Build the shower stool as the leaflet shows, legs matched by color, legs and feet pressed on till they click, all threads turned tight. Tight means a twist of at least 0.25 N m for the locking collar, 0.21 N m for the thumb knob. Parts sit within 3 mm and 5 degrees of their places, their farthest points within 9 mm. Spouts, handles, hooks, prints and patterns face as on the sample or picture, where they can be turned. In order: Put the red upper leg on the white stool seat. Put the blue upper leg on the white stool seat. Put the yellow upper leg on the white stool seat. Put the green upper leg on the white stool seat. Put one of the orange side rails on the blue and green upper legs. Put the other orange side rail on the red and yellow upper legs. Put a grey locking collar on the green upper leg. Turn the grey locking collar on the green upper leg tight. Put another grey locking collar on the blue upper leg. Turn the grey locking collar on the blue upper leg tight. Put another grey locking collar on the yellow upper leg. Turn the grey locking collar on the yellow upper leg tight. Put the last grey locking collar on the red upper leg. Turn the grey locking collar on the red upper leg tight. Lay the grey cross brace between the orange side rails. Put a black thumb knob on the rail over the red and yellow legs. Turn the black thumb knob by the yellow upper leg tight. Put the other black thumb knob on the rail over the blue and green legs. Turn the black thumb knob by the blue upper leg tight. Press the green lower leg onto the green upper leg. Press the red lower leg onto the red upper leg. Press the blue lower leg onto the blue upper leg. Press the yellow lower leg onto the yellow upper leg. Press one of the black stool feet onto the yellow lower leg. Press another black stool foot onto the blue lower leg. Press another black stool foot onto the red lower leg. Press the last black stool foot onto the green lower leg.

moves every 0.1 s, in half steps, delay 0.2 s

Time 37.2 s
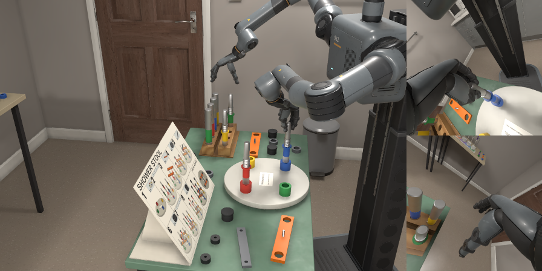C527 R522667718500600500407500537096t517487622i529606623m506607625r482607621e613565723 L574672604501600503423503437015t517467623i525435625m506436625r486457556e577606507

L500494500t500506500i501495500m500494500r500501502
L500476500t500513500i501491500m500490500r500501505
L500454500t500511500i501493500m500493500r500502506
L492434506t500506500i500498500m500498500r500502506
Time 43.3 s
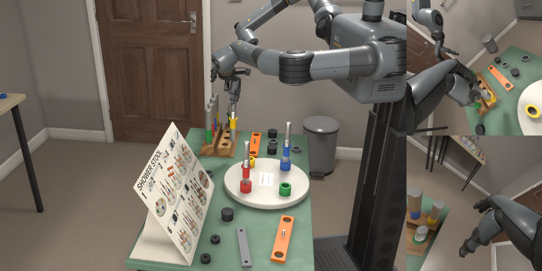C527 R522667718500600500407500537096t517487622i529606623m506607625r482607621e613565723 L528655632499600501472501404011t516469623i525440625m506442624r487459557e564592534

L541512429502492499500e535488425
L528522450501494498500t504473489i499516493m500513493e525500453
L515526471t504474490m500513494e513506477
L507518490
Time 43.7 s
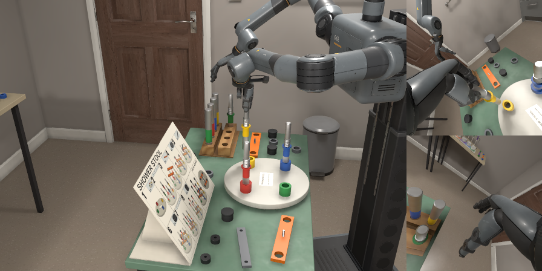C527 R522667718500600500407500537096t517487622i529606623m506607625r482607621e613565723 L538656614499600503480503402011t516469623i525440625m506442624r486458556e572589513

Lt504473489
L500500500t504472489i499517493m500513493
hold
hold
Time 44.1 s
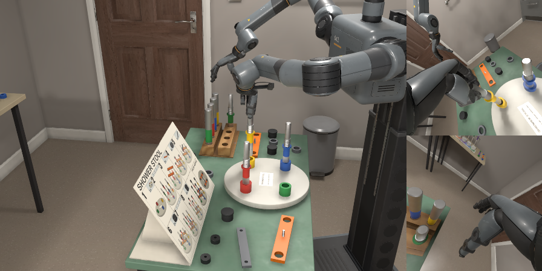C527 R521667718500600500407500537096t517487622i529606623m506607625r482607621e613565723 L540660610499600503481503402011t516469623i525440625m506442624r486458556e574590510

hold
L500502500
L500508500
L502510499
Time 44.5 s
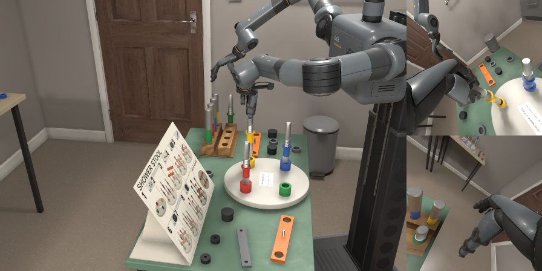C527 R522667718500600500407500537096t517487622i529606623m506607625r482607621e613565723 L540660610499600503481503402011t516469623i525440625m506442624r486458556e574590510

L502510499
L502510499
L500510500
L500510500
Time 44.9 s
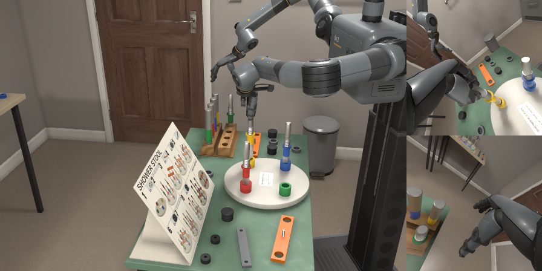C527 R522667718500600500407500537096t517487622i529606623m506607625r482607621e613565723 L540662610500600503481503402011t516469623i525440625m506442624r486458556e574591510

L500510500
L502512501
L501512502
L501510502
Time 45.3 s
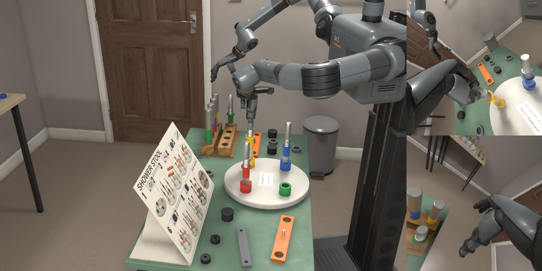C527 R522667718500600500407500537096t517487622i529606623m506607625r482607621e613565723 L540664610499600503481503402011t516469623i525440625m506442624r486458556e573592510

L501510502498500501500
L501510502
L501510502
L501510502
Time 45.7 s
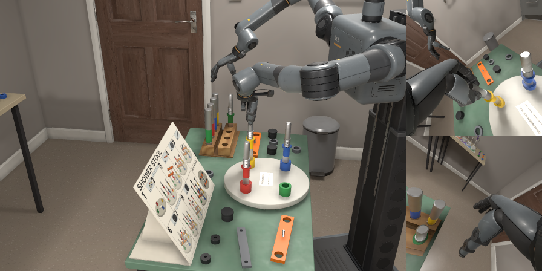C527 R522667718500600500407500537096t517487622i529606623m506607625r482607621e613565723 L541667610499600502481502402011t516469623i525440625m506442624r486458556e573593511

L502510501
L502510501499500502500
L502510501
L500510500
